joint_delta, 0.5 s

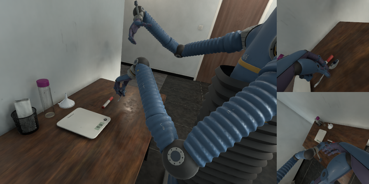R joints 62 32 -38 92 109 -96 70, 670 -84 440, -75 61 -25, 58 42 -70, 116, tips 15 -27 139, 23 111 142, 6 111 142, -11 112 137. L joints 38 30 -47 113 20 -90 51, 687 107 88, 0 0 -100, -100 -1 0, 3, tips 15 -36 144, 23 -53 142, 6 -53 142, -9 -35 59. Torso joints 411. Camera 387 824 521, 24 -85 -46, -94 -33 12

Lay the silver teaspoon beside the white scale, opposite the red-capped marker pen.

L477599563484577580439497t500494500i500503499m500504498r500500500
